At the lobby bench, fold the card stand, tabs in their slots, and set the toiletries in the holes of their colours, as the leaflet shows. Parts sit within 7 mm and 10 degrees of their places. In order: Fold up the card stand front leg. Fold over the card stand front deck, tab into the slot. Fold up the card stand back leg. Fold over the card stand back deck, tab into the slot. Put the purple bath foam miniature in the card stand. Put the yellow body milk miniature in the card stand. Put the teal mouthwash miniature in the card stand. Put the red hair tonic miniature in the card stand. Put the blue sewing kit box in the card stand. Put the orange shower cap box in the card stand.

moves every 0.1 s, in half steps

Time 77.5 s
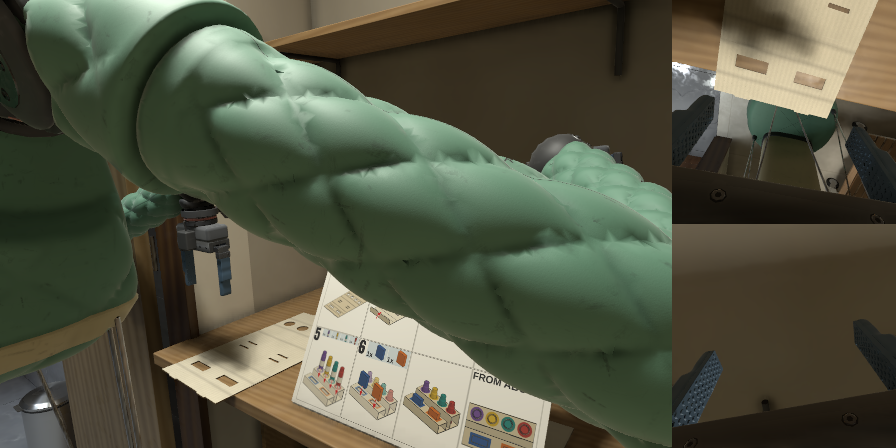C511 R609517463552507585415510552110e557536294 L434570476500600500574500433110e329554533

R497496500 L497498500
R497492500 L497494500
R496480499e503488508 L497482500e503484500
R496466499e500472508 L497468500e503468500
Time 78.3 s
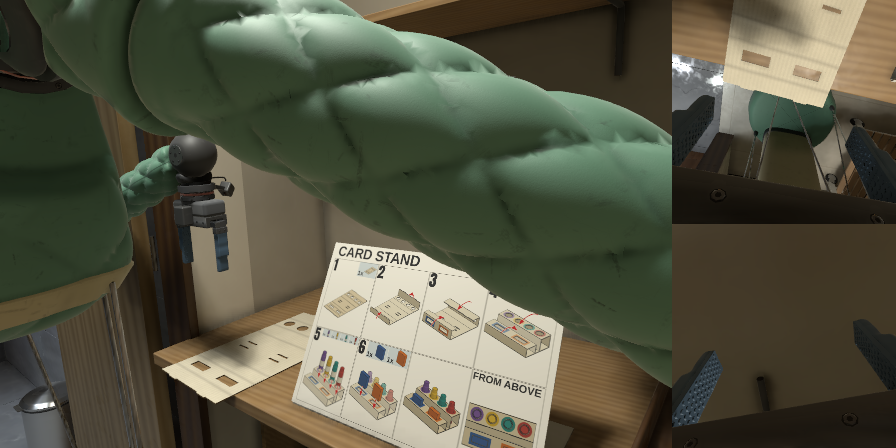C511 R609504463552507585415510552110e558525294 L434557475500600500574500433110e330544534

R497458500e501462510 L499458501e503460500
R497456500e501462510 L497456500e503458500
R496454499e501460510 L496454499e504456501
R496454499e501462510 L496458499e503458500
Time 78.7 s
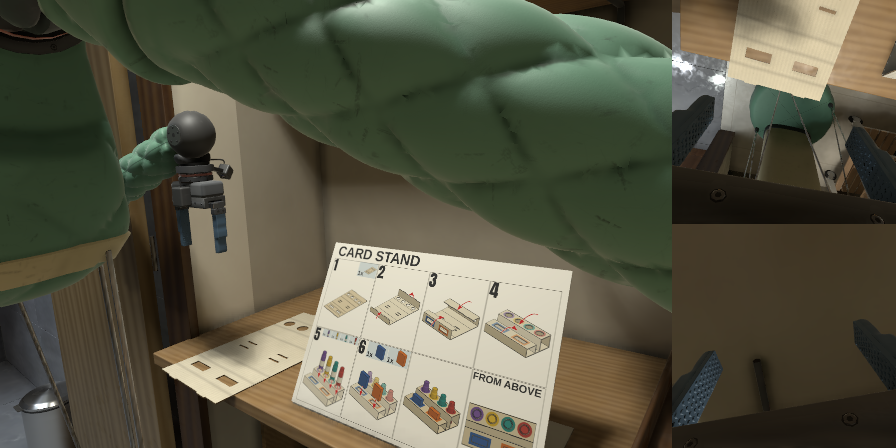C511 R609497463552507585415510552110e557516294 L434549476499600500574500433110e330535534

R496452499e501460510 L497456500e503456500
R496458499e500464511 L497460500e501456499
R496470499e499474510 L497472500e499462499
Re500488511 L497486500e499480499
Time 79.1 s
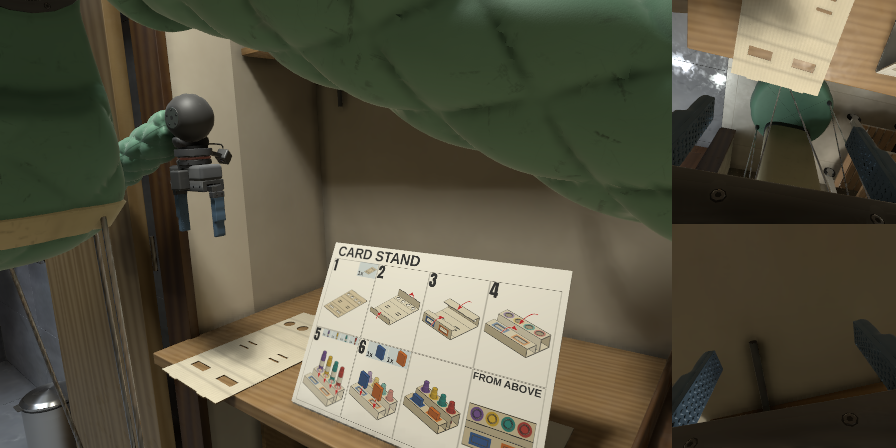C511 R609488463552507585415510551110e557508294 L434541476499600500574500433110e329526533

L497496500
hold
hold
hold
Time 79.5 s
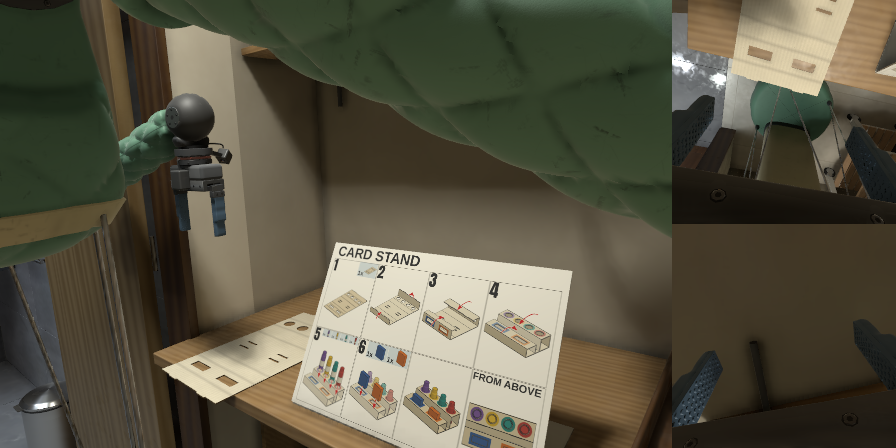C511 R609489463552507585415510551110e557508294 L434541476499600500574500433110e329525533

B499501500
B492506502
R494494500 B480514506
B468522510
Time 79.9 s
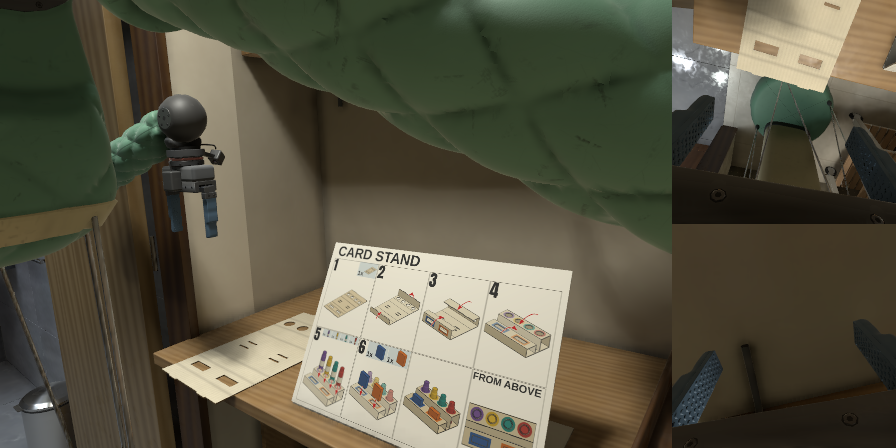C511 R604490464551508586414510551110e553508294 L428542475499600500575501434110e323525532

B463525511
B465524510
B475517508
B487509504
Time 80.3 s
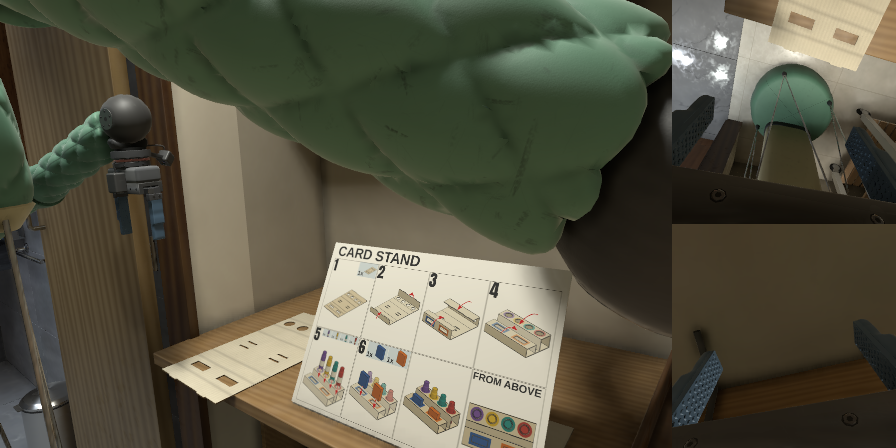C511 R581486465549506587413511548110e539508295 L406541471501600500577499436110e302525526

hold
hold
hold
hold
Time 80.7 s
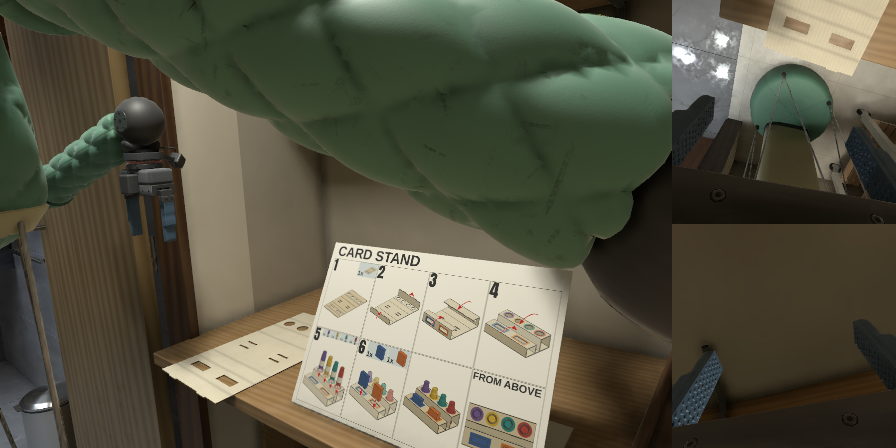C511 R587491467549508587413510548110e538508296 L411542473499600499577501436110e303525526

hold
hold
hold
hold
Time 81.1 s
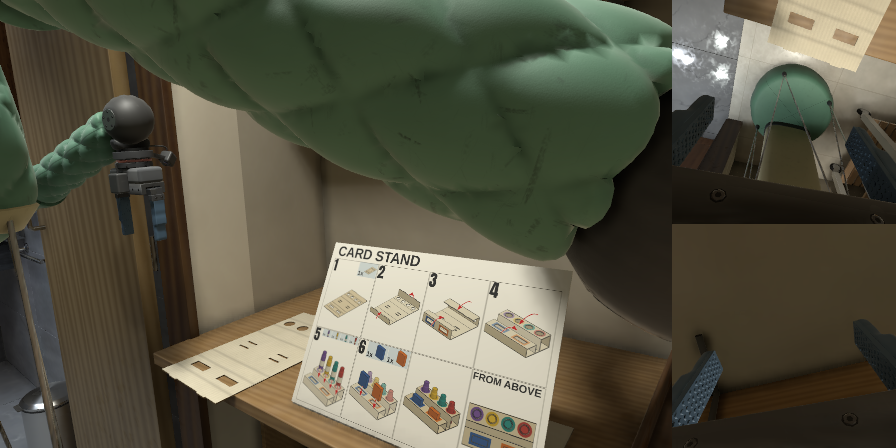C511 R583487466549507587413511548110e538508295 L407541472500600500577500436110e301525525

hold
R499506499497500503500
R472526488485504516500 L496498498
R446550474470508530500
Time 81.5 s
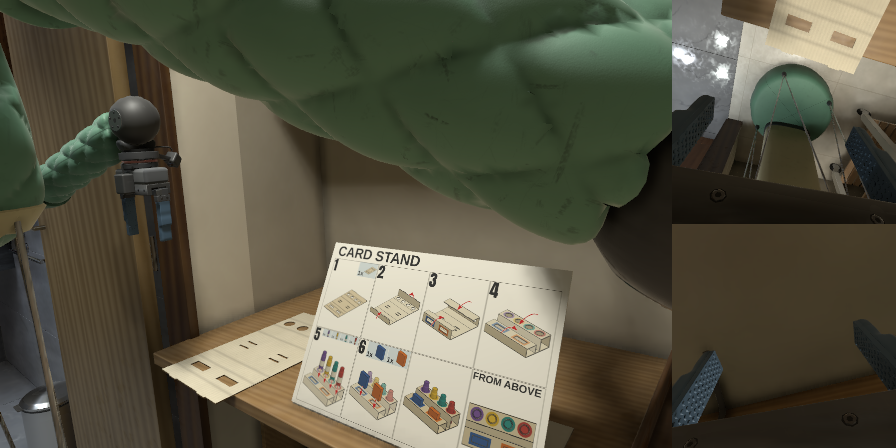C511 R582493465550517585413507549110e539505294 L409541472499600500577500436110e302525526

R428572466459512541500e523452498
R422584460453512546500e519468512
R418592458451512550500
R425588460453512549500
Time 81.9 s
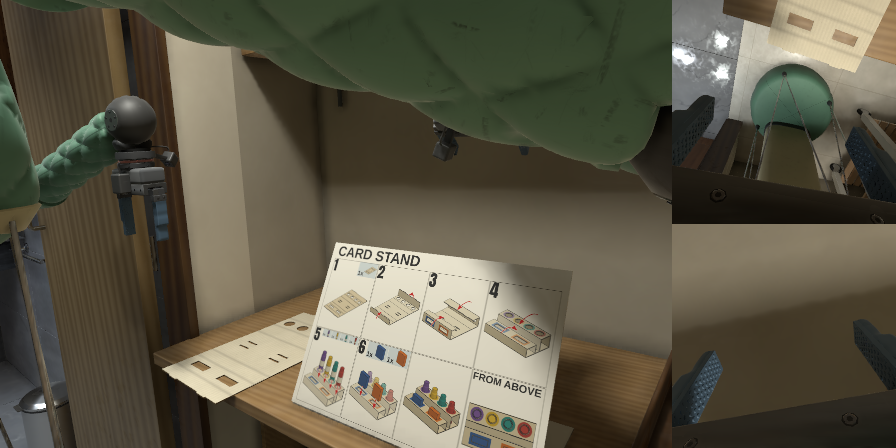C511 R565511456544559568418496557110e543496293 L408541472500600500577500436110e302525525

R438572468459510541500
R454548477472508529500
R472524488484504515500
hold
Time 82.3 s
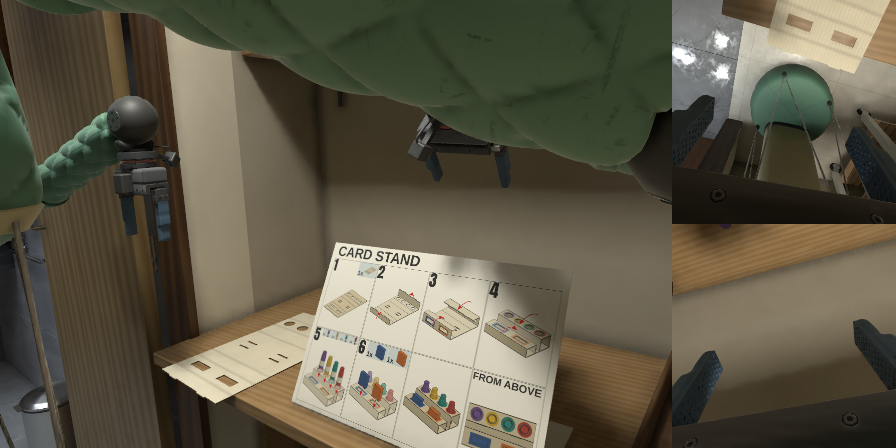C511 R558521452535576554422492562110e544496297 L409541472499600500577500436110e302525525

R494494497
hold
hold
R499498501
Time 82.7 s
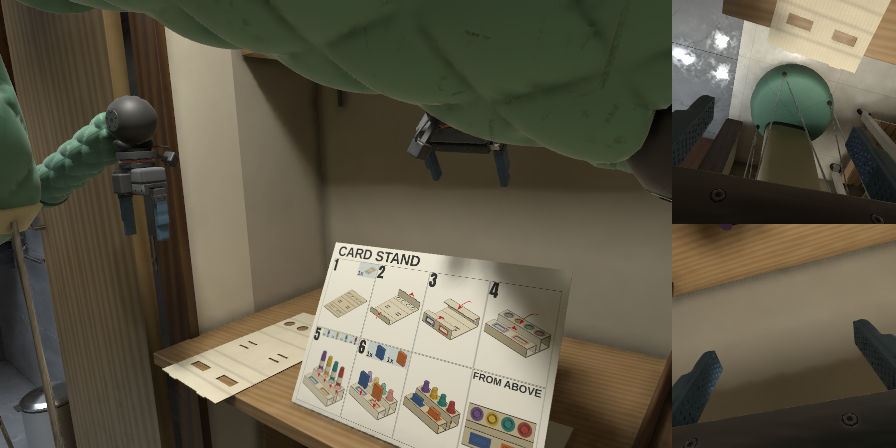C511 R558520452535577554421492561110e545496297 L408541472499600500577500436110e302525525

R497496503
hold
hold
hold
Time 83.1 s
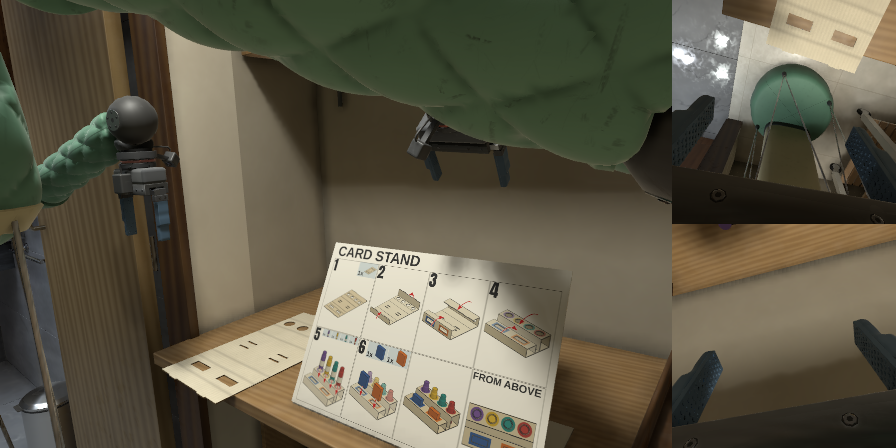C511 R558520452535577554421492561110e545496298 L408541472499600500577500436110e302525525

R461500522504514510496 L503514497501488499497e503494506
R423504549505528520489 L509532498500476497492e501488510
R392508575506538527500 L513546496500468497500e501488510
R380508586507544531489 L514552498500464497487e504494507
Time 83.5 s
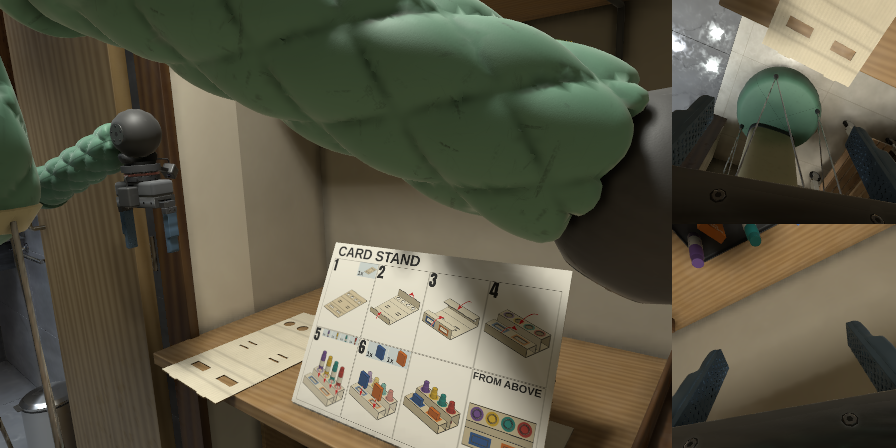C511 R545521461534579551434481573099e543509312 L410547471501600500585500448110e301523527

R373506587507548534500 L516552496499462496500e505510493
R371508584507548534493 L514554492499462496490e501528480
R369504582509548533500 L516552491500462497500
R371508581509546533494e426586658 L514550492502464496496
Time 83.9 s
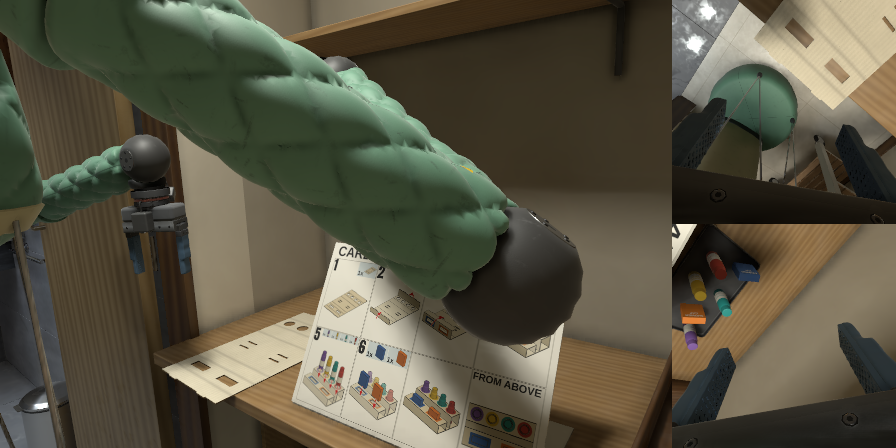C511 R516524481529585543475463589080e534529344 L415560470502600501597498476088e302528523

R371510584507548534500e410582656 L516552494502462496500
R375512583507548534492e399574645 L516552494500462497495
R376526581508550536500e386572627 L517552495500462497500
R382546573508554539494e373576604 L517552495502464496496
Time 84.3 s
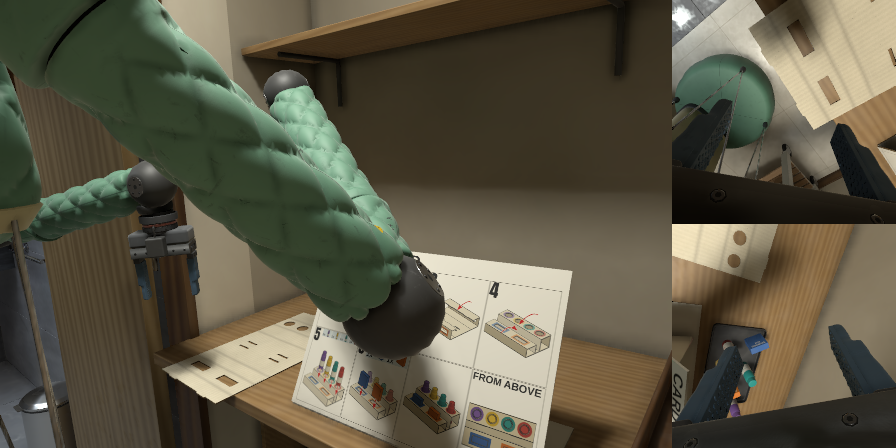C511 R493527497522589539512457590073e513546374 L418571470504600502600496501083e301536516

R401562558510556540500e370576565 L517552492502464496500
R423574541510556540494e373572530 L519550491502464496495
R448590523510558540500e378570498 L519550491500462497500
R463604513511558541494e378568477 L519550491500462497495
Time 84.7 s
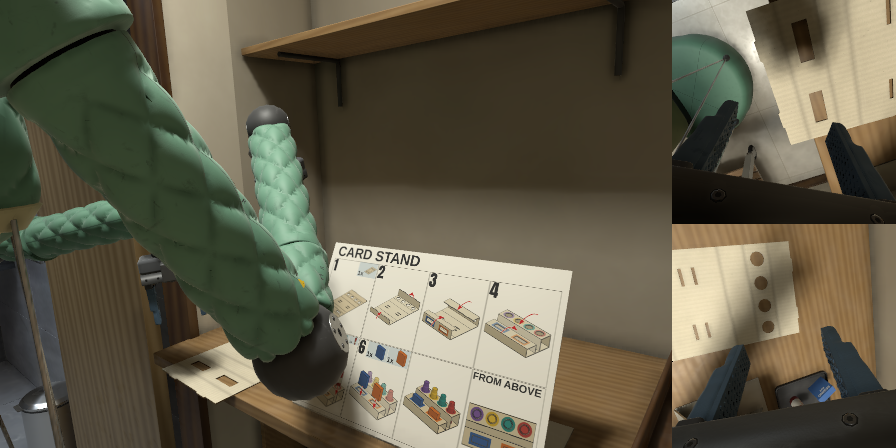C511 R474546508510592538564465568054e486562382 L422583469506600503595493531069e302543509

R474622505511558541500e377566458 L520552492502462496500
R485628498511556539494e383556450 L519550494502464496496
R489632494508556539500e385548449 L517552495500464497500
R492630491510556537496e389540453 L517552495500464497496
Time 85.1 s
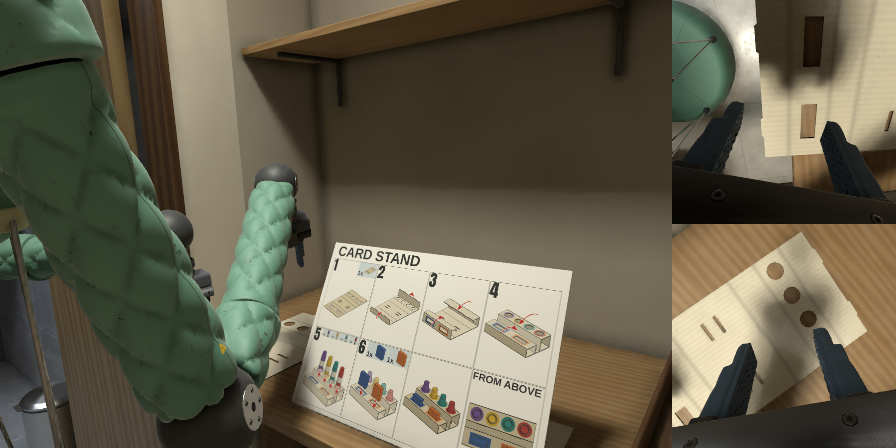C511 R471570508500591541591483537049e460574371 L425594468507600505585492553065e302551500

R496620487509548533500e403530456 L516546494502468496500
R504610480507538526500e424520459 L513538493501472499500
R511594471505522514500e457512456 L512526495501478499500
R514582462e483508455 L507518496501486499500
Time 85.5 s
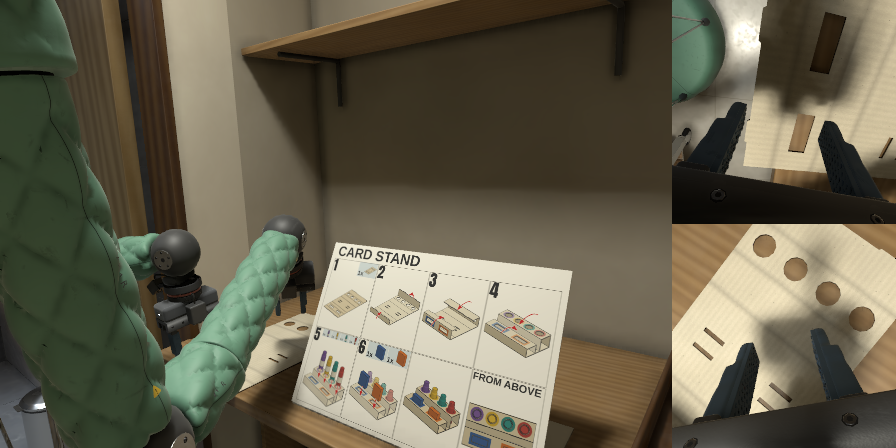C511 R471597503495588546600501509045e443580361 L428603467507600507571490570061e303556493

R514566462 L503506497501494499500
R511554468 L501500499
R506528480
R502508493
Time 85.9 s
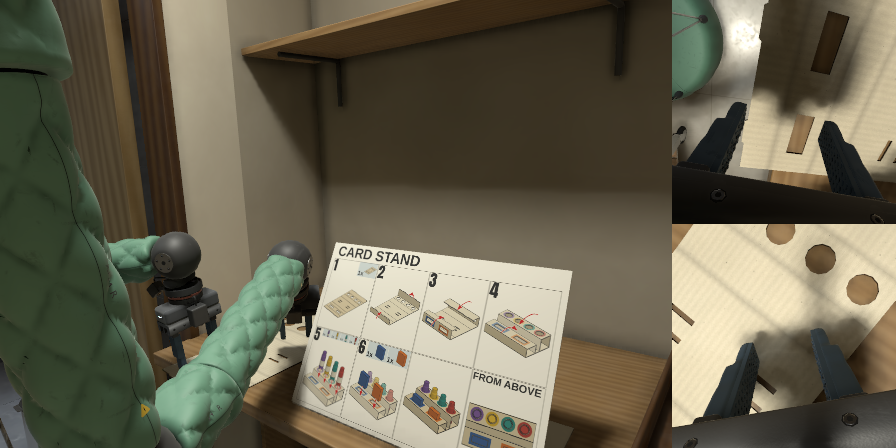C511 R473606498495588547600500510045e443580353 L429604467507599508570490571061e303557492

hold
hold
hold
hold
R500496494
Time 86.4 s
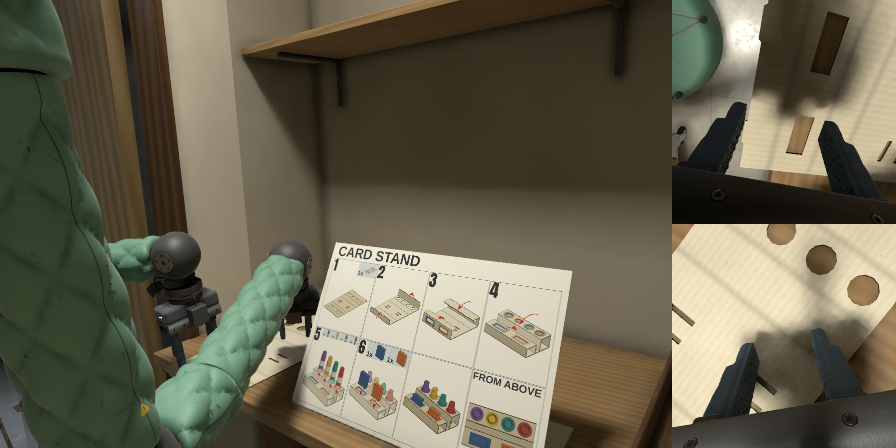C511 R473606499495588547600500510045e443580353 L428604467507599508570490571061e303557492

R502494493 L500496494
hold
hold
R500498497
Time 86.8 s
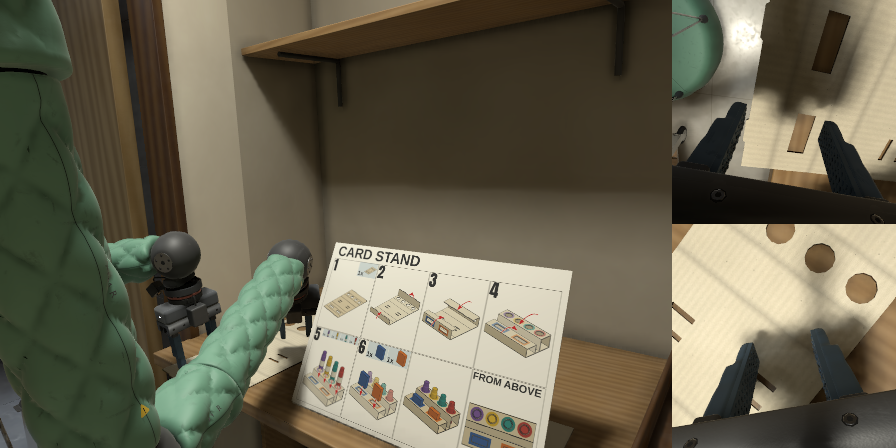C511 R473606498495588547600500510045e443580353 L428603467507599508570490571061e303557492

L500496497e501510483
Le495528453
Le494538432
Le495540423
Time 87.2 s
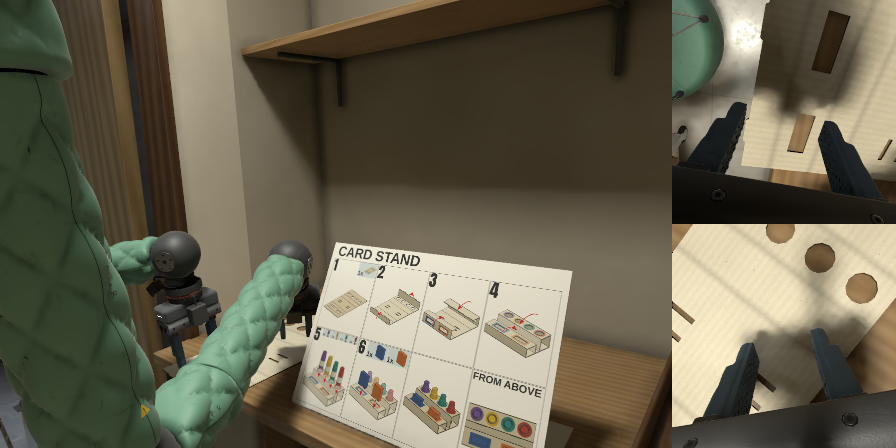C511 R473606498495588547600500510045e443581352 L429603467507599507570490571061e301562483

Le499538419
Le501538418
Le505536417
Le508534414
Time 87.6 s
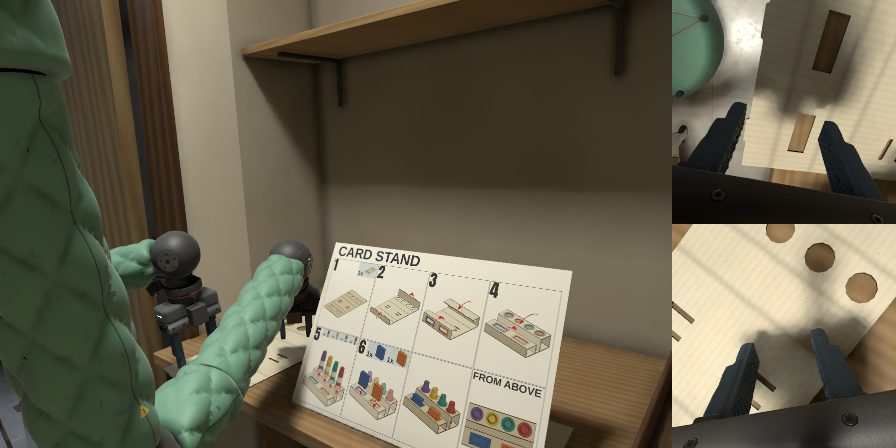C511 R473606498495588547600500510045e443581353 L429603467507599507570490571061e301570466

Le511530414
R500498497 Le515528413
Le518526413
Le522524412
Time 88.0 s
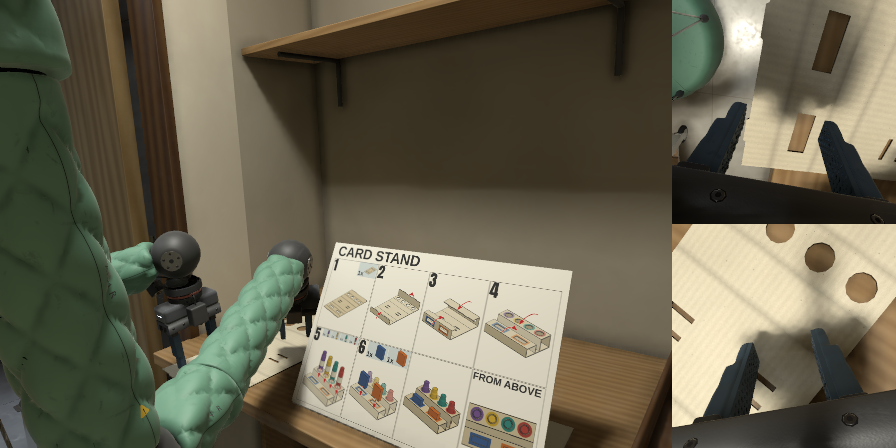C511 R473606498495588547600500510045e443580353 L428603467507599507570490571061e303575447

Le523518425
hold
hold
L500498500
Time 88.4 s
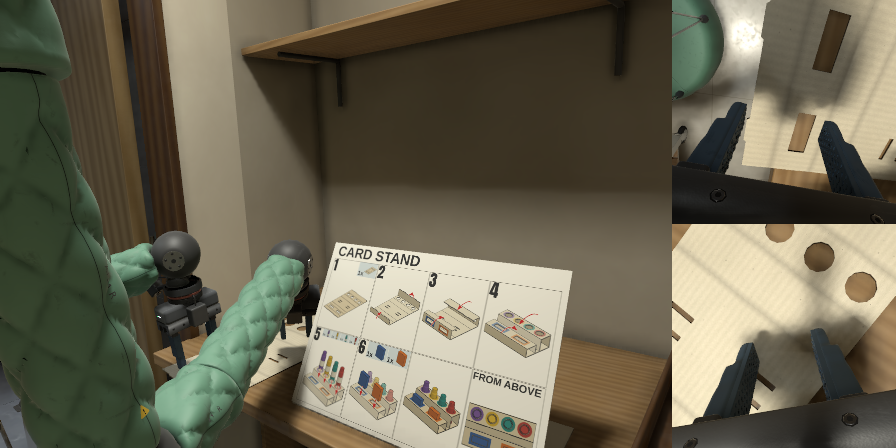C511 R473606498495588547600500510045e443580353 L429603466507599507570490571061e305578437

hold
hold
R496506496 L499514499
R493518493 L496532498
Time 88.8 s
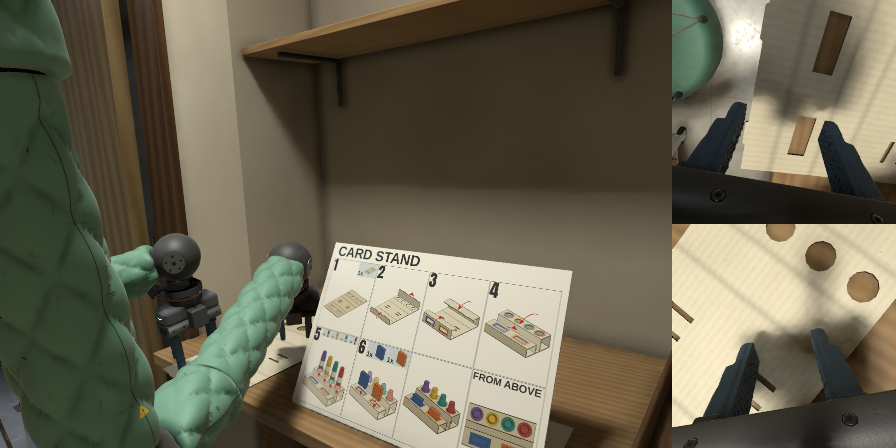C511 R473607498495588547600500510045e443581352 L428605467507599508570490571061e305577437

R493522493 L496538498
R496520496 L497536497
R499518499 L499532499
R500520500 L499526499
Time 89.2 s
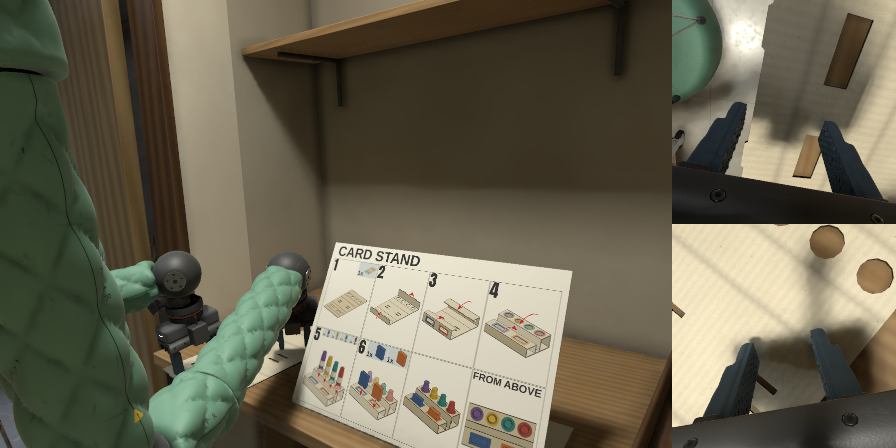C511 R472611497495588547600500510045e442581351 L428613467507599508570490571061e303577435

R500520500 L503514500
R500522497 L506506503
R500524497 L508500506
R500528497 L508498506
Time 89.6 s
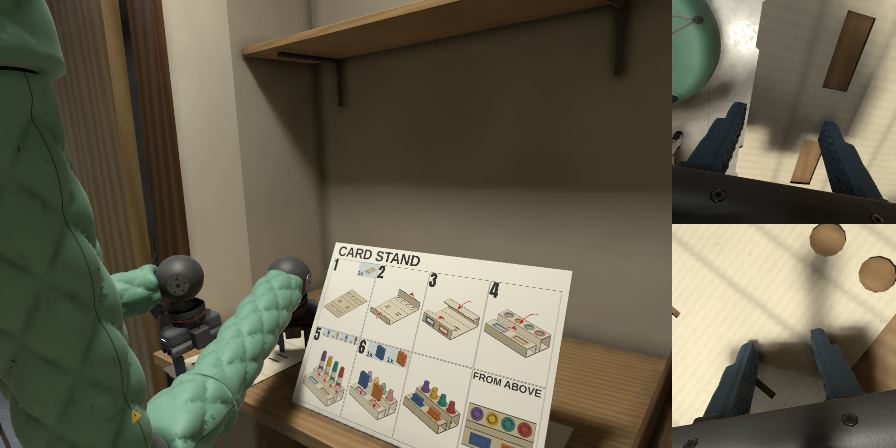C511 R472613497495588548600500510045e442581351 L429615468507599508570489571061e304577435

L507496505
L504494504497500500500
L504492504489500497497
L505490506480502494500e504500507
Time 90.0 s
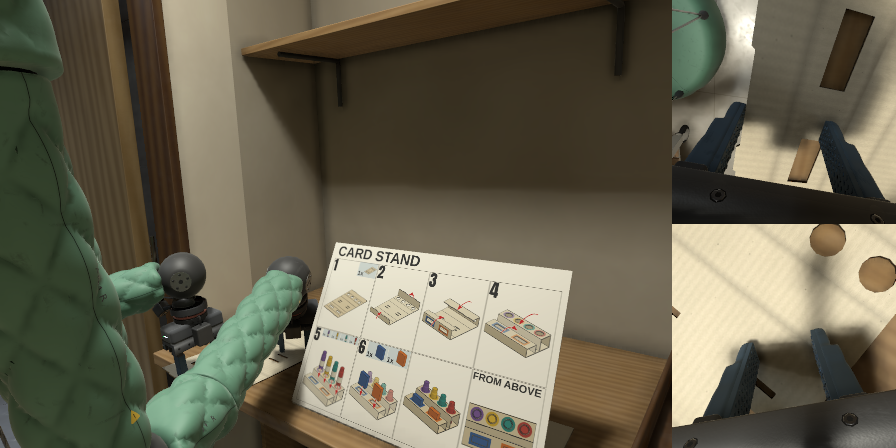C511 R472613497495588548600500509045e442581351 L429614468508600501570494571061e305578435

L505482506475502490500e504500507
L508472509472500488500e507502505
L511464509475500488500
L514460512481500491500
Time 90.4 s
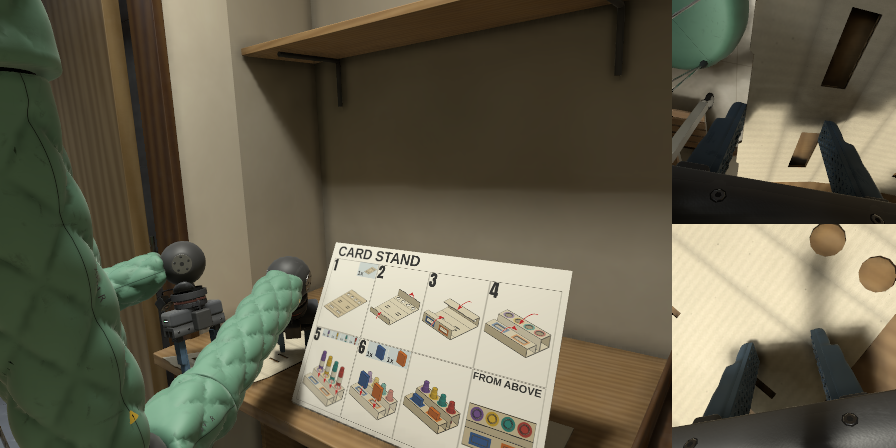C511 R472613497496588548600500509045e442581351 L430609469514597482571503571061e306578436

L515458513486498491500
L516460518493498490500
L519464518496498490500
L520468519496498490500
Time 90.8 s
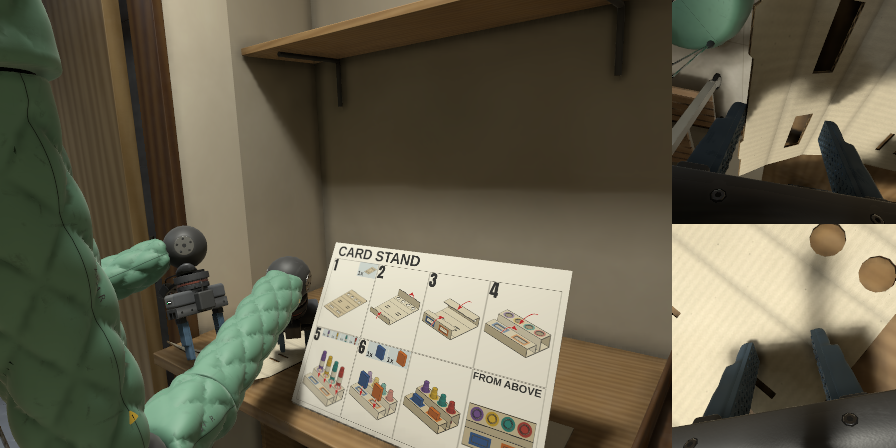C511 R473613498496587548600500508045e441581351 L432601471519595475571505571061e310579437

L519476518496498490500
L516480518498498491500
L516484518
L516486518506498495500
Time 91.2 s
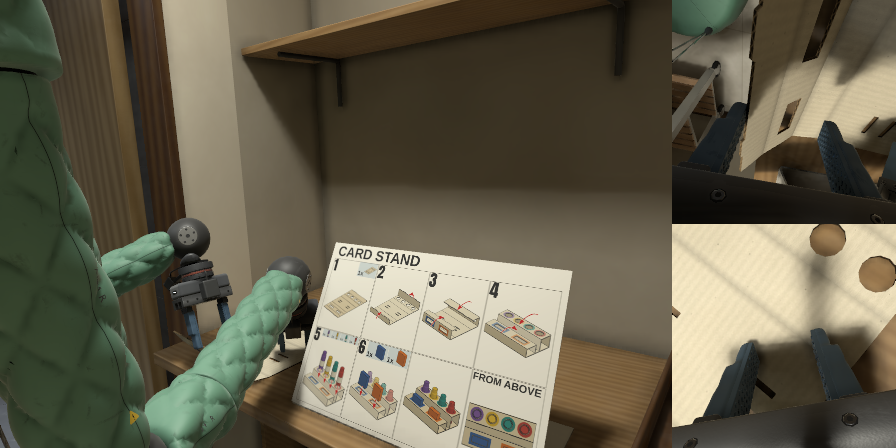C511 R473613498496588548600500508045e442581351 L435598474522593472570504571061e313579438

L516490518507500496500
L515496516509500498460
L512498510506500497460
L507498505504498499460
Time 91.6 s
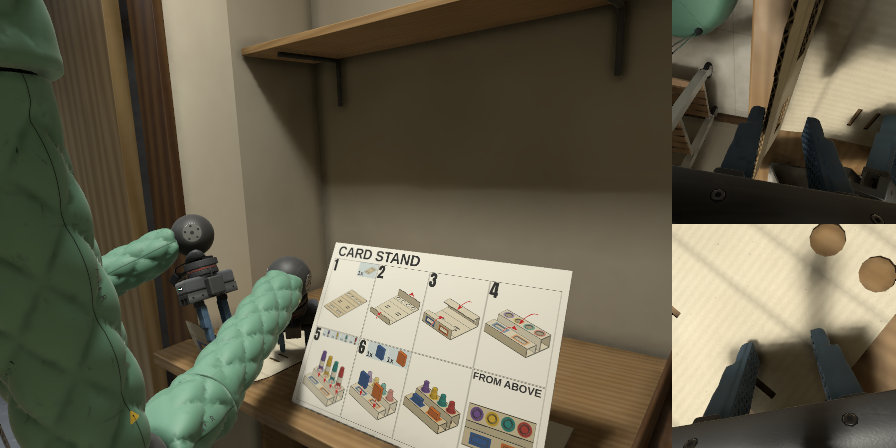C511 R473613498496588548600500508045e441581351 L438597477524594475571501571022e315579440

L501500501503498500468
hold
L499498499501500499500
hold
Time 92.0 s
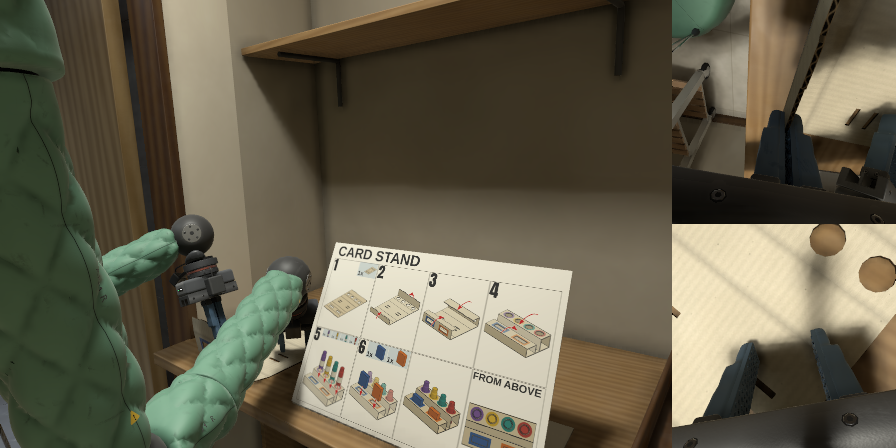C511 R473613498496588548600500508045e441581351 L438597477524594476570500571002e315579440

hold
hold
L486508485496498504500
L473518471493498507500
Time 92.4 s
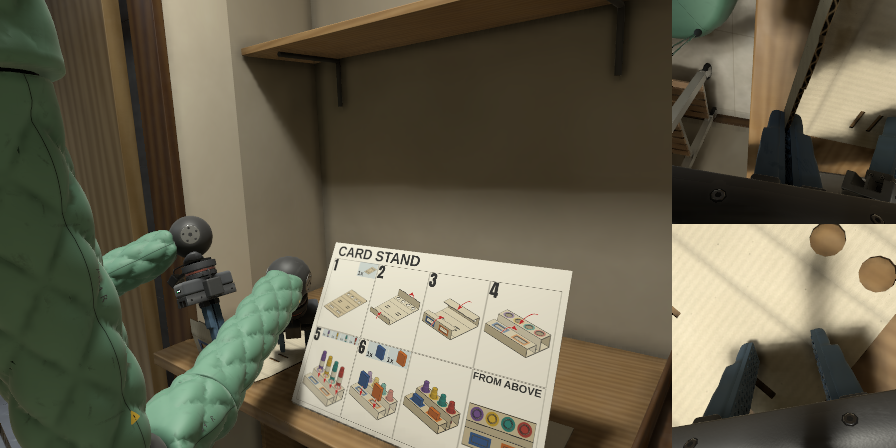C511 R473613498496588548600500508045e441581351 L436598475523594475570501571002e314579439

L470526468491498508500e481498485
L474528472490500509500
L478532476488500511500
L482538481488500511500
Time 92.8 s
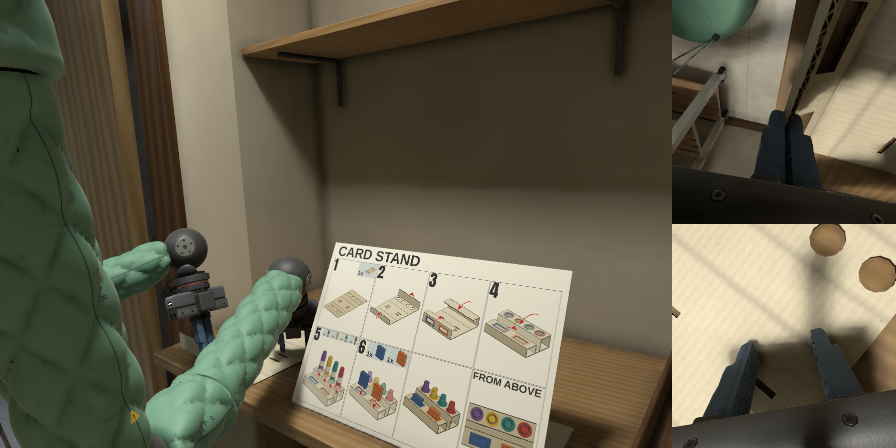C511 R473613498496588548600500509045e441581351 L431604471518594470570509571002e310579436

L488538487490498509500
L493536490491498508500
L497524494
L499510496
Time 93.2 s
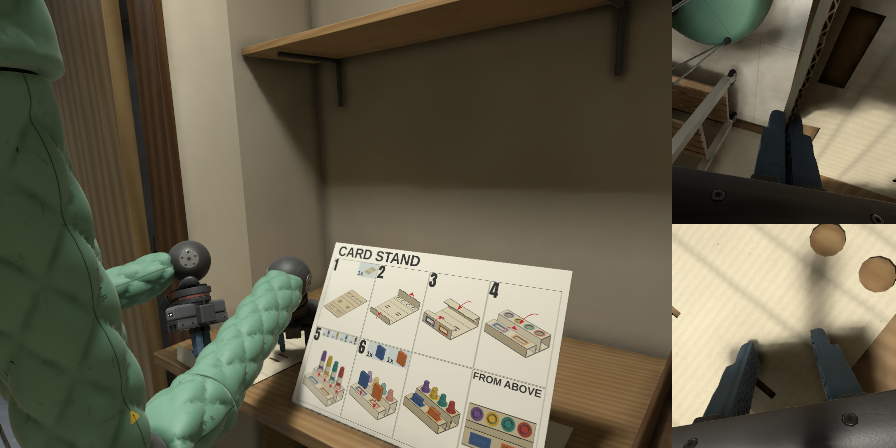C511 R473613498496588548600500509045e441581351 L430610469515593466570515570002e310579435

L500494497503500497500
L500482497507500493540
L500484497506498495540
L499494496501498499540
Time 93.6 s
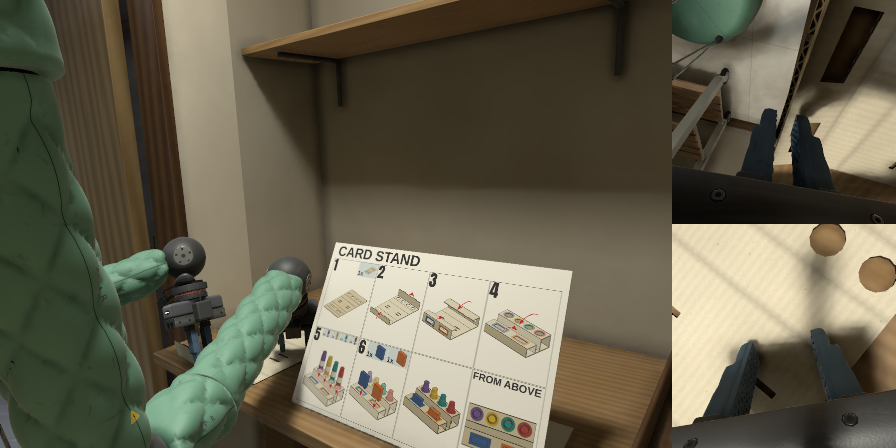C511 R473613498496588548600500509045e441581351 L430607469518594470570509571025e308578434

L500498497500500500540
hold
L500498500
hold
hold
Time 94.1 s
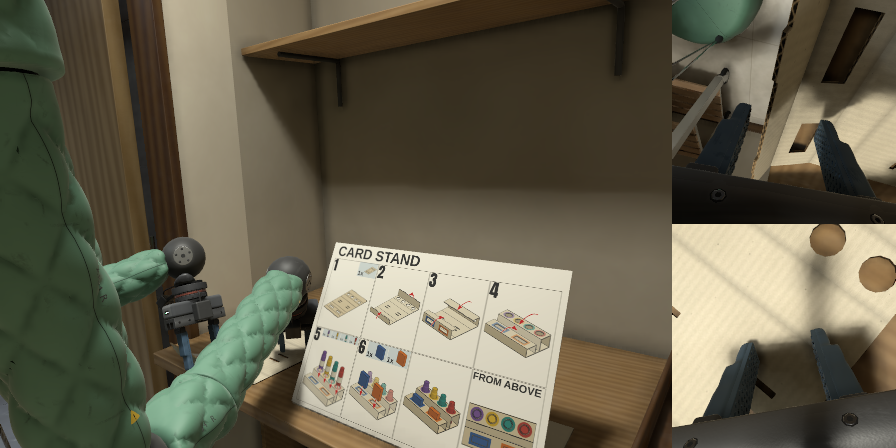C511 R473613498496588548600500509045e441581351 L430607469518593470570509571054e308578434

L501496499501500499500
L511486509507500493500
L519476518513500488500
L523472522510500491500
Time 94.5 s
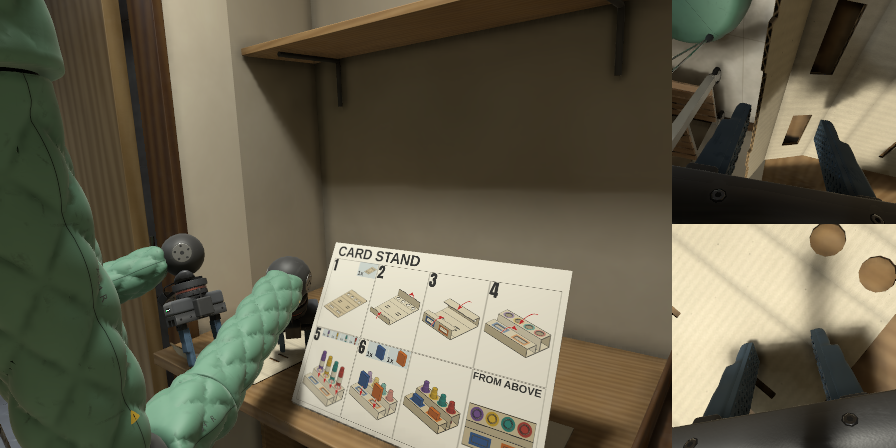C511 R473613498496588548600500509045e441581351 L432606471521594473570505571054e308578435

L522474521
L522480521
L522488521499498501500
L518498516
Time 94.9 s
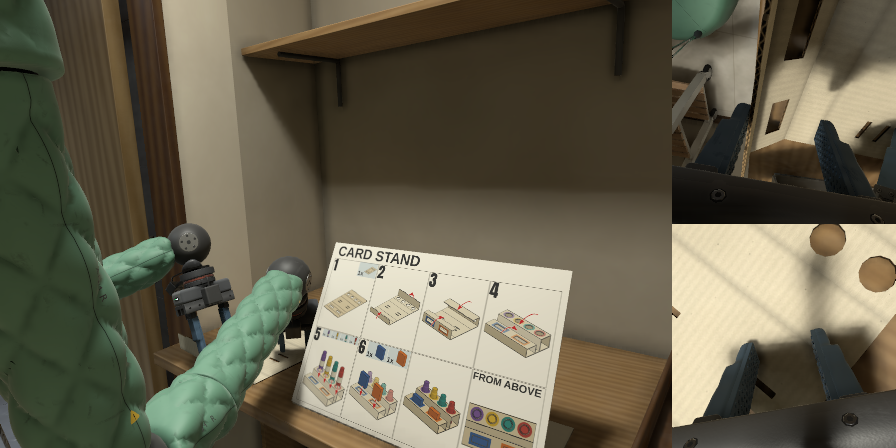C511 R473613498496588548600500509045e442581351 L436601476524594475570501571055e313579438

L512508510
L507520505
L503526500
L501534499e491498502
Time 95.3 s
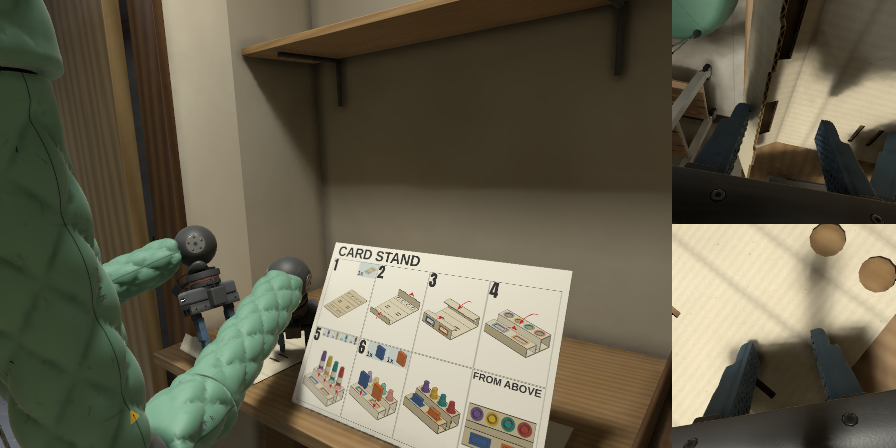C511 R473613498496587548600500509045e442581351 L438603477523594474570502572056e314579439

L501538499e490498501
L503540500
L504536502
L506532503
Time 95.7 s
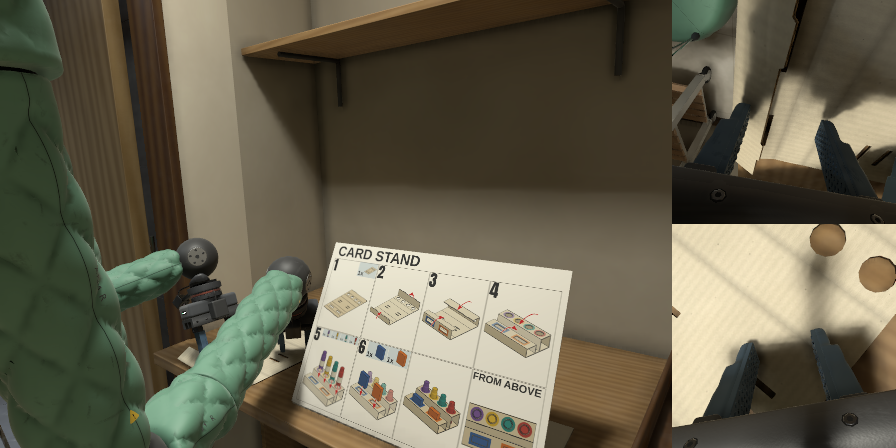C511 R473613498496588548600500509045e442581351 L438610477523594474570503571056e313579439

L506526503
L504518502
L501506499
L495486494504500496500
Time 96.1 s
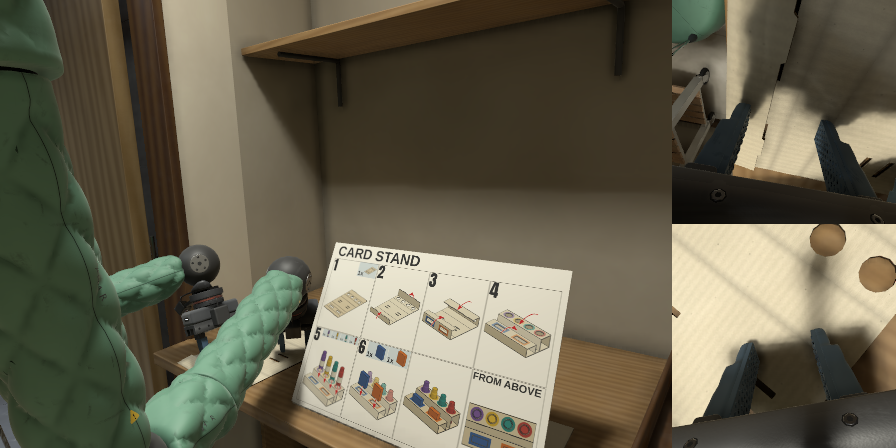C511 R473613498496588548600500509045e442581351 L438613477523594474570503571055e313579439

L488470487507500493500
L480466481507500493500
L475476479507500493500
L475504479507500493500
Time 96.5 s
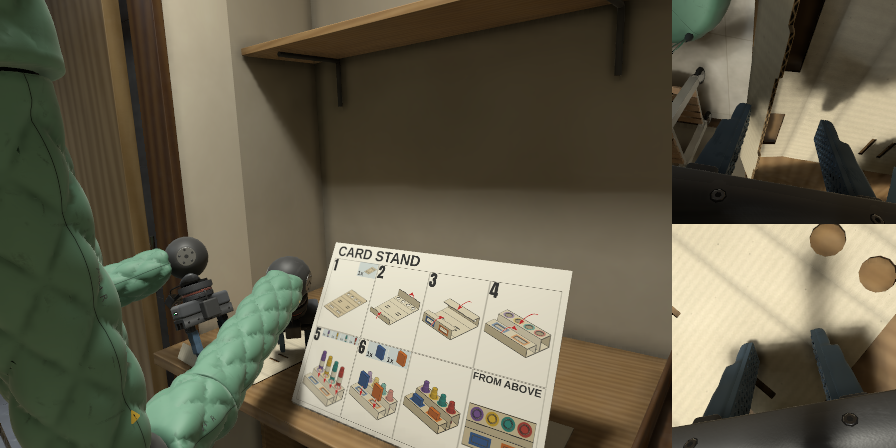C511 R473613498496588548600500509045e442581351 L435608475527594478570497571054e307578435

L481528482506500495500
L490534493504500496500
L500522503504500496500
L507506507
